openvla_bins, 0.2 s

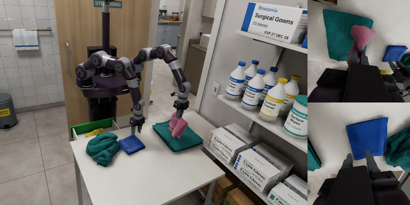R -124 207 1489, -12 87 48, -77 22 -59, 42. L 176 95 1467, -11 87 49, -86 17 -48, 11. Base. Camera 1815, 10 -87 -48

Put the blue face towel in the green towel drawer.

136 138 140 127 134 132 113 130 127 131 128 127 128 1 128 128 128
